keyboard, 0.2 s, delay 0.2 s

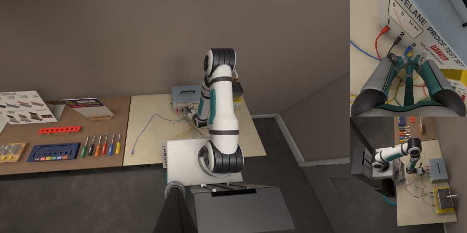R 131 884 495, -16 70 70, 97 23 -1, 7, tips 0 -11 146, 9 -3 146, 7 9 145, -6 11 146, -12 -6 146. Base. Camera 1792, 0 89 45, 100 0 0

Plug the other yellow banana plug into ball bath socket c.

> d55 f3 s3 e2 x7
